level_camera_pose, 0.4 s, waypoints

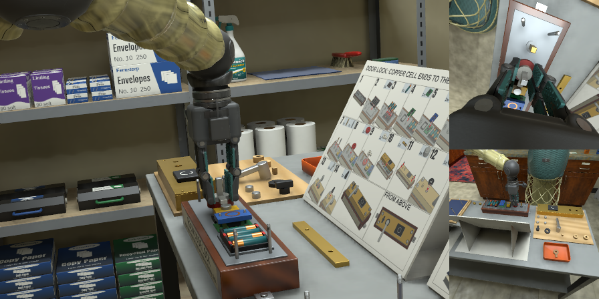R -33 294 1048, 0 100 0, 98 0 22, 27. Camera 381, -2 21 98, 100 8 0
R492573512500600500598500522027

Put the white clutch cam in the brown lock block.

R492574512500600500598500522042
